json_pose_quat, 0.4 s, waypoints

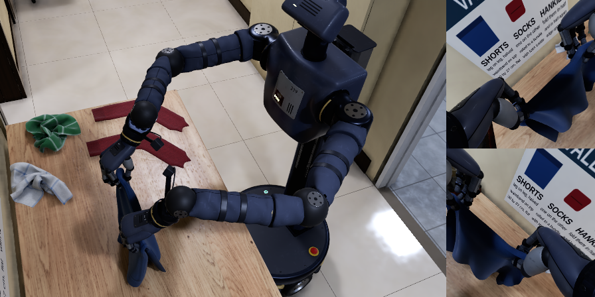R 699 1 1044, 4 11 -99, 100 8 5, 4, tips 18 31 124, 22 49 125, 4 50 124, -13 48 122, -28 49 109. L 726 183 1045, 1 -11 -99, -93 38 -5, 3, tips 16 -29 124, 21 -47 124, 4 -47 124, -13 -47 121, -27 -49 110. Base. Camera 891 766 2046, -39 -55 -74, -85 52 6
{"right": {"position": [0.699, 0.001, 1.044], "rotation": [0.024, -0.675, -0.735, -0.054], "gripper": 0.004, "thumb": [0.018, 0.031, 0.124], "index": [0.022, 0.049, 0.125], "middle": [0.004, 0.050, 0.124], "ring": [-0.013, 0.048, 0.122], "little": [-0.028, 0.049, 0.109]}, "left": {"position": [0.726, 0.183, 1.045], "rotation": [0.029, 0.557, -0.829, 0.049], "gripper": 0.003, "thumb": [0.016, -0.029, 0.124], "index": [0.021, -0.047, 0.124], "middle": [0.004, -0.047, 0.124], "ring": [-0.013, -0.047, 0.121], "little": [-0.027, -0.049, 0.110]}, "base": [0.000, 0.000, 0.000]}

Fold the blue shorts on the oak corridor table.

{"right": {"position": [0.717, 0.028, 1.044], "rotation": [0.014, -0.680, -0.731, -0.058], "gripper": 0.000, "thumb": [0.019, 0.061, 0.111], "index": [0.019, 0.030, 0.116], "middle": [0.005, 0.044, 0.121], "ring": [-0.012, 0.048, 0.122]}, "left": {"position": [0.744, 0.213, 1.046], "rotation": [0.024, 0.562, -0.825, 0.055], "gripper": 0.000, "thumb": [0.018, -0.060, 0.111], "index": [0.019, -0.030, 0.116], "middle": [0.005, -0.040, 0.120], "ring": [-0.012, -0.047, 0.121], "little": [-0.027, -0.049, 0.109]}}
